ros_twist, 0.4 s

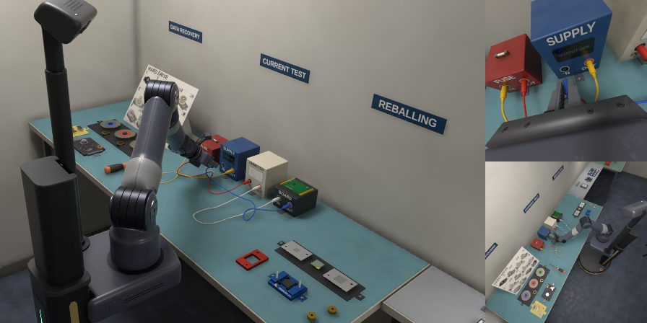R 608 343 62, 77 3 -63, 3 -100 0, 10. Base. Camera -516 -1078 1018, 59 66 -46, 76 -64 6

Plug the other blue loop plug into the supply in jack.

twist: {linear: {x: 0.036, y: -0.005, z: -0.023}, angular: {x: 0.01, y: 0.02, z: 0.00}}
gripper: {position: 0.000}
cmd_vel: {linear: {x: 0.000, y: 0.000}, angular: {z: 0.000}}
